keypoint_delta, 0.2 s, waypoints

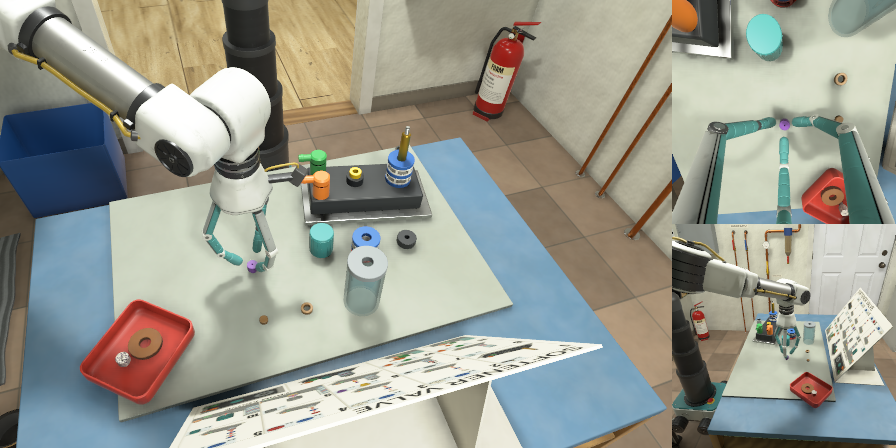R -110 637 468, 0 100 0, -29 0 -96, 29, tips 0 -21 200, 18 10 200, -18 10 200. Base. Camera 1484, 3 76 65, 100 -5 0

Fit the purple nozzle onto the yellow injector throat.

R500518499502501505499501496t500499500i501501500m499501500
